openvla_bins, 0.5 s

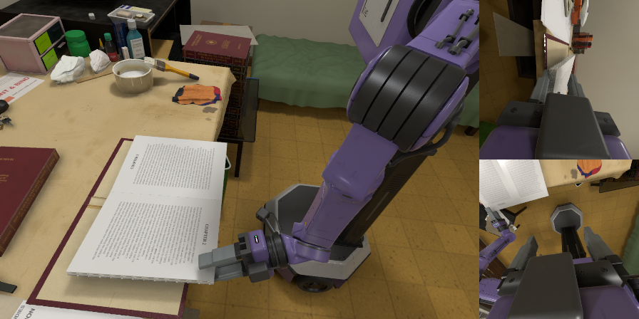R 42 -421 553, -8 69 72, 8 -71 70, 94. L -61 215 548, -97 26 2, -22 -79 -57, 39. Camera 595, 9 -69 -72

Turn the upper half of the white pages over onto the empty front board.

128 128 128 128 128 128 255 127 129 128 130 145 108 104
